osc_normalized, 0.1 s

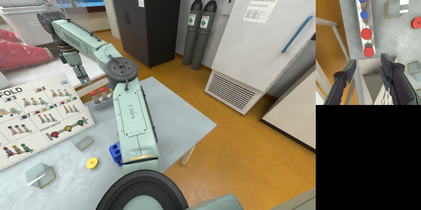R 844 197 216, 0 0 -100, -97 -24 0, 48. Base. Head -17 46. Camera 233 -24 549, 67 -20 -72, -29 -96 0

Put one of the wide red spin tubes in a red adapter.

[0.000, -0.001, -0.106, 0.000, 0.000, 0.000, 0.19, 0.000, 0.000, 0.000, 0.000, 0.000]
